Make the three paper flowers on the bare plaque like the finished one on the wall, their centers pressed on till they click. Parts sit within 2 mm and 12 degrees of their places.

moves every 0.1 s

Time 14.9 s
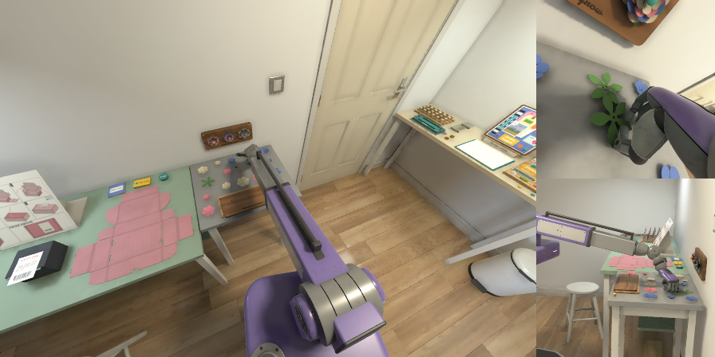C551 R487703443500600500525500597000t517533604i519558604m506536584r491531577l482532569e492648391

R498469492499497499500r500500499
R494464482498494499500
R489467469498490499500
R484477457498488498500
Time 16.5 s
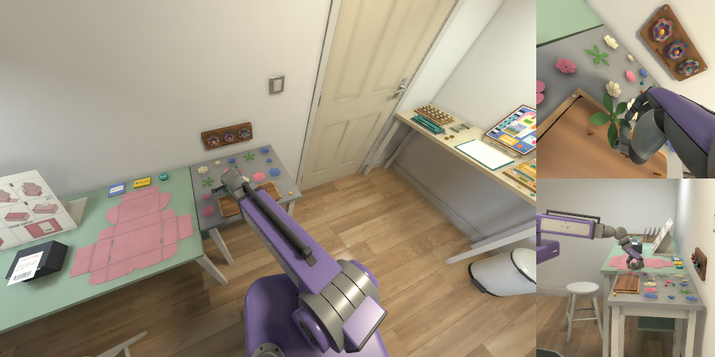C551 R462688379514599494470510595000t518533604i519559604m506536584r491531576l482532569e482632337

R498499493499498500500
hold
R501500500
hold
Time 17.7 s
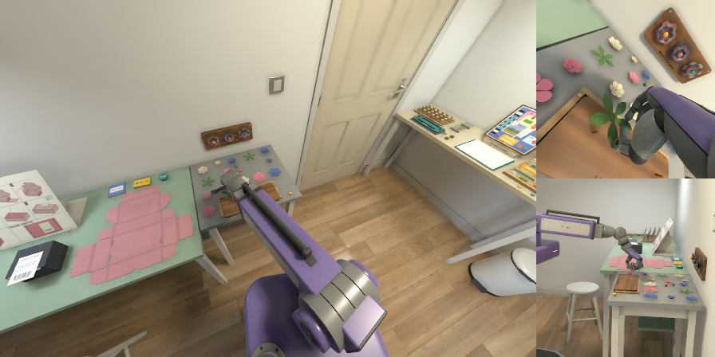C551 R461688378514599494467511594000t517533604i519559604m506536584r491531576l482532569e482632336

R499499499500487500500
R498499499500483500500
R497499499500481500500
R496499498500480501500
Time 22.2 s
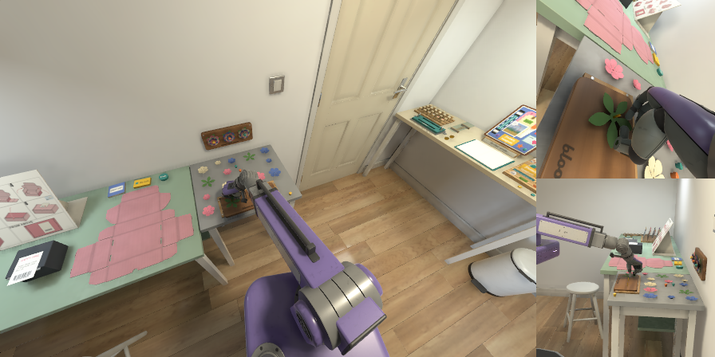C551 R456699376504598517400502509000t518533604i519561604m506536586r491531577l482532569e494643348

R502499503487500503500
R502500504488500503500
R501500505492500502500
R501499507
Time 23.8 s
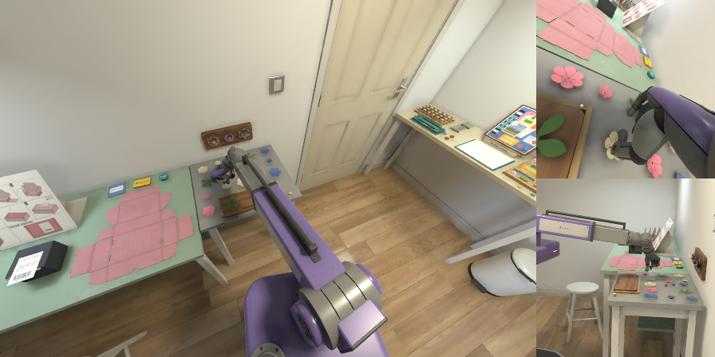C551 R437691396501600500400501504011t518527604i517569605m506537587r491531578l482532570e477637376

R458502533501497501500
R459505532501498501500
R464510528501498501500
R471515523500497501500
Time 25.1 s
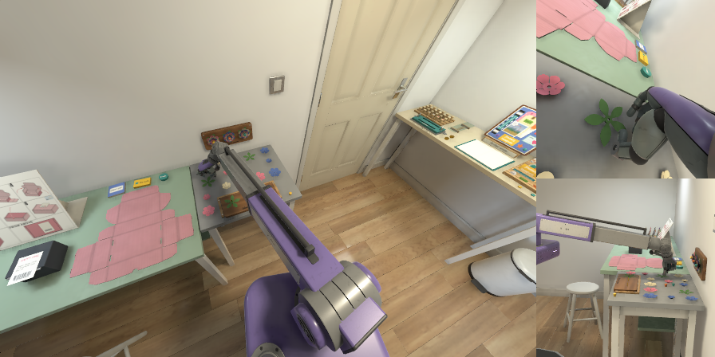C551 R416700412500600500400500497011t518527604i517569605m506537587r491531578l482532570e457645395

R501508500
R501509499
R501508499
R501505499t500502500i500499500
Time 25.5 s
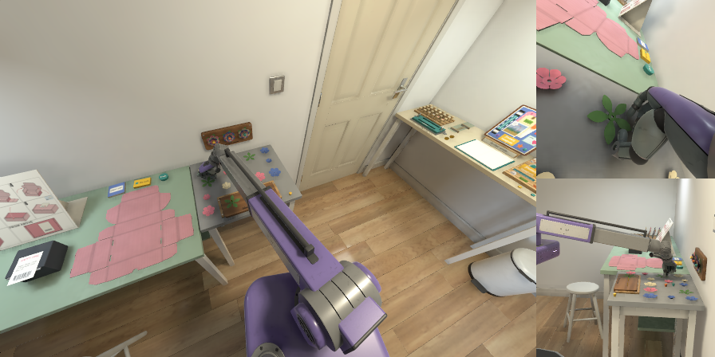C551 R416704412500600500400500498011t518527604i517569605m506537587r491531578l482532570e457649396

R501503499t500505500i501496500
R501501499
Ri501496500
R501500500i500496500
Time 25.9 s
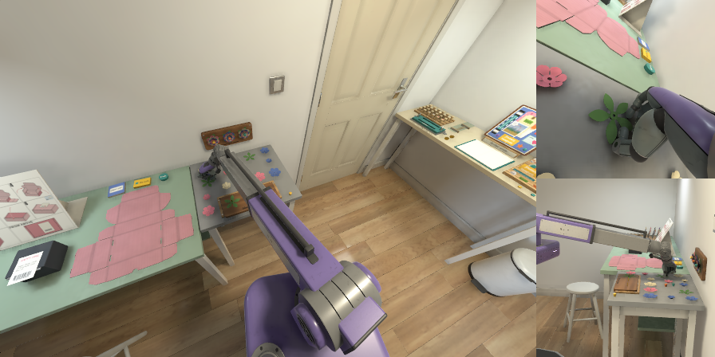C551 R416705412500600500400500498005t518531604i518565605m506537587r491531578l482532570e457650396

Rt500501500i500496500
Rt500502500i500496499
Rt500503500i501496499
Rt500503500i501496499
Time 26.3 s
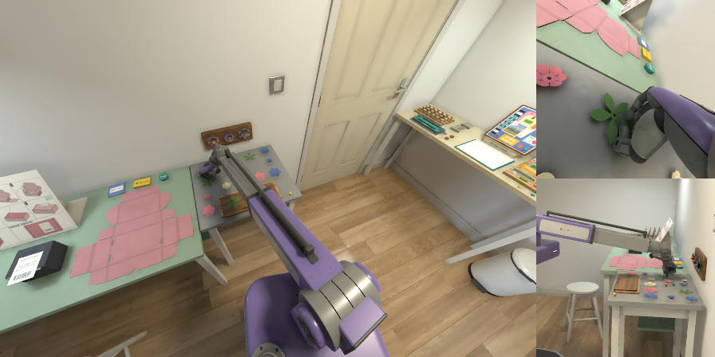C551 R416705413500600500400500498000t518533604i519560604m506537587r491531578l482532570e457650396

R501499499t500503500i501496500
Rt500499499i499500500m500499499
Rm500499498r500500499l501500500
Rr500500498l501500499
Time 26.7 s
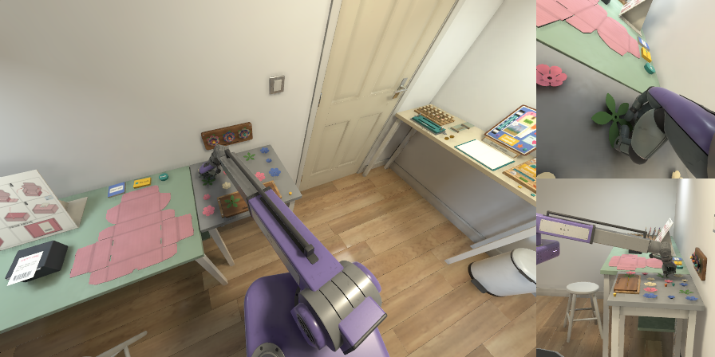C551 R416705412500600500400500498000t518534603i519558603m506536586r491531578l482532570e457650396

Rt500501500i500500501
R501497499m500499499
R501492499
R502484499
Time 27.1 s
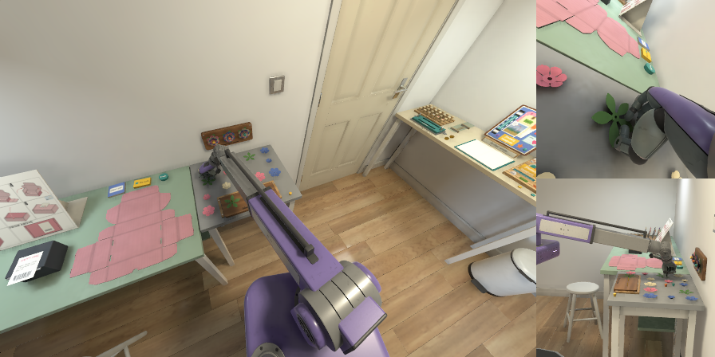C551 R416704412500600500400500498000t518534604i519559604m506535585r491531577l482532569e457649395

R506472497i500500499
R514463493501500499500
R527465485502501498500
R540472479503501498500r500499498
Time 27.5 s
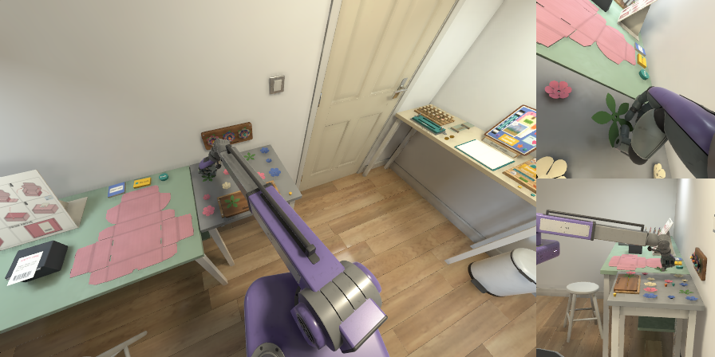C551 R421692410502600502400502498000t518535604i519559603m506535585r491531577l482532569e461638392

R549484474503500498500i500499500
R552492473503500497500l501500500
R554497472502500497500r500500499
R555498472502500497500
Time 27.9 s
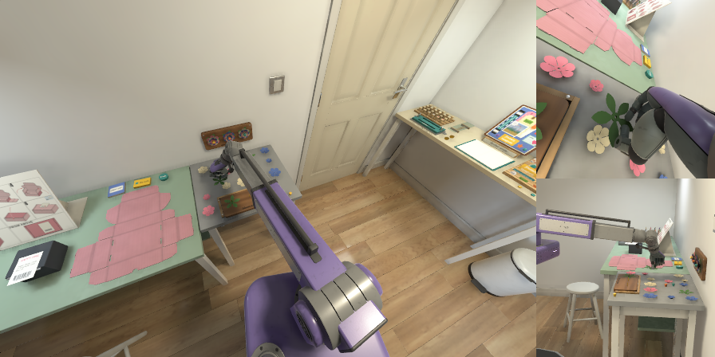C551 R441688400505600506400505499000t518534604i519558604m506535585r492531576l482532568e478634379

R555499472502500497500
R554499472503500497500
R552500473503500497500
R548500475502500497500
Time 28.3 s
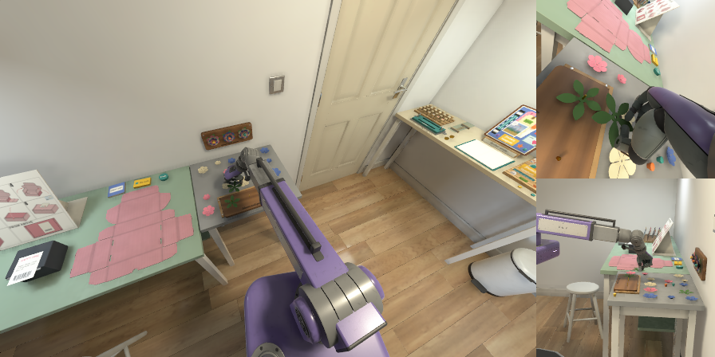C551 R459688390507599509400507499000t518534604i519558604m506535585r492531576l482532568e495633365

R536500482501500497500
R523499489501500498500
R511499495
hold
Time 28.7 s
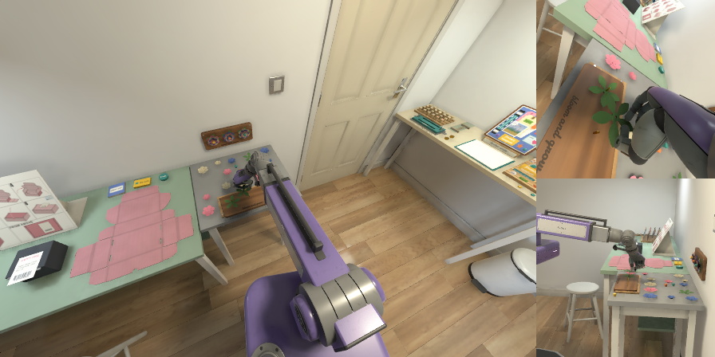C551 R472688384510599512401510499000t518534604i519558604m506535584r492531576l482532568e503632359

hold
R501500500
hold
R506501499501501501500
R514504499502502503500
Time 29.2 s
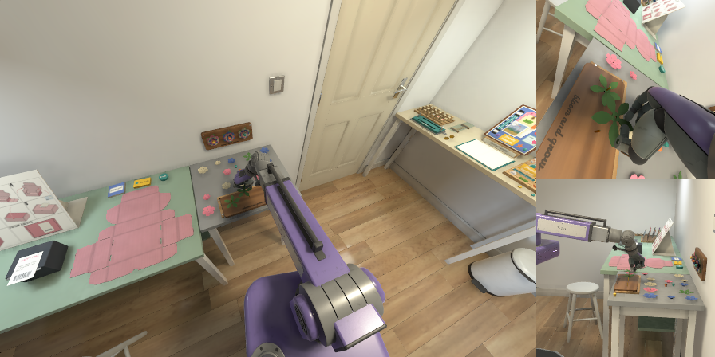C551 R473689384510599512401510500000t518534604i519558604m506535584r492531576l482532568e504632358

R518507499504502504500
R516508500504502504500
R509508500503501503500
R504508500502501502500
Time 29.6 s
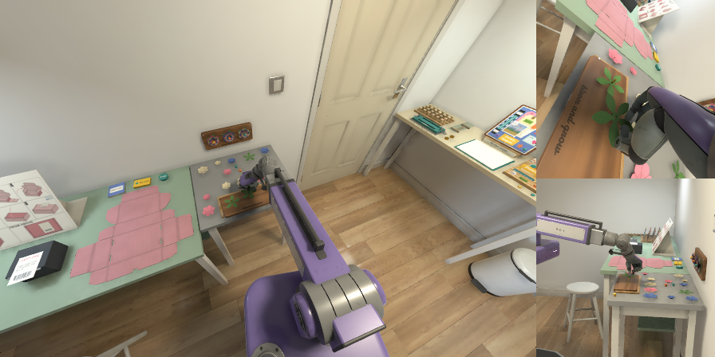C551 R478692384505599516400505503000t518534604i519558604m506535584r492531576l482532568e511636356

R501508499
R501507499
R501507499
R501506500
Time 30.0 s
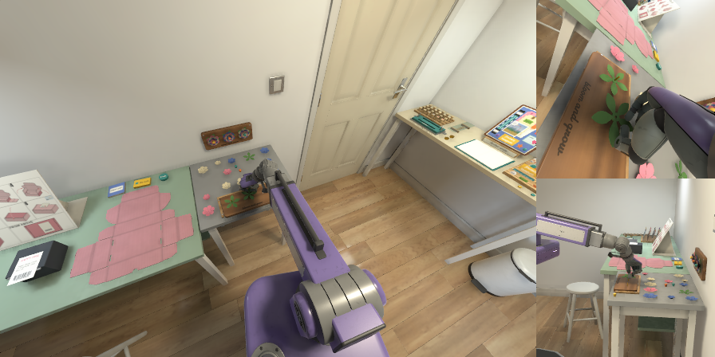C551 R478695384505598517400504503000t518534604i519558604m506535584r492531576l482532568e511639355

R501505500
hold
hold
hold
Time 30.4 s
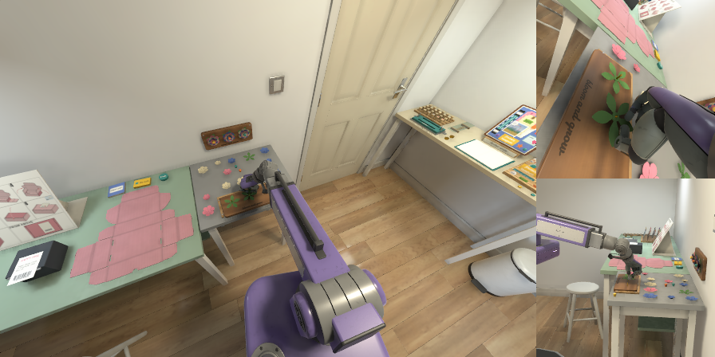C551 R478697384505598517400504503000t518534604i519558604m506535584r492531576l482532568e511640355

R500502499
R500505499
R501506500
R501505500
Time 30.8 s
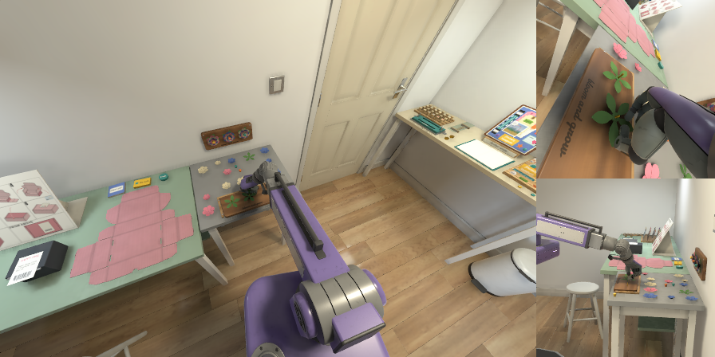C551 R478698384505598517400504503000t518534604i519558604m506535584r492531576l482532568e511642355

R501504500
R501503499499500501500i500501500r500500501
R501501500495500502500t500499500r500500501
R501499501491500502500t500498500r500500499
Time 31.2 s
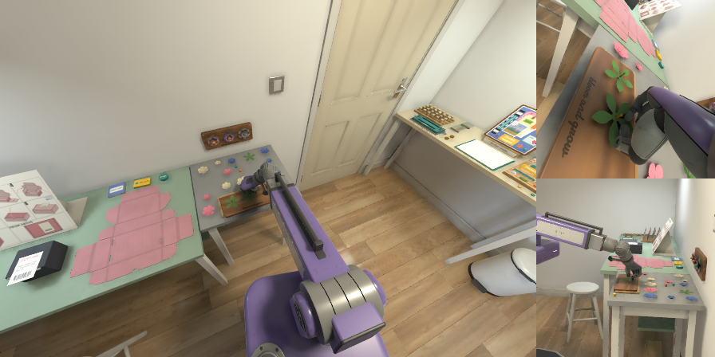C551 R478700384504599516400504503000t518534604i519559604m506535585r492531577l482532568e511643356

R501499503489500503500t500498500i500502500r500500499
R501499504489500503500t500498500
R501500506492500502500i499503501m500500501l500500501
R501499508t500500501i499503501m500501501r500500501
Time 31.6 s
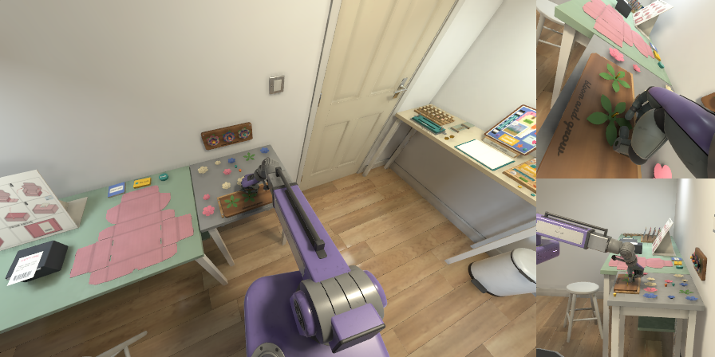C551 R478700385500600501400500503001t518532604i519561604m506535585r492531576l482532569e512644364

R501498510m500501502l500500502
R501496510t500501500
R500492506
R500487503t500499499i500502500
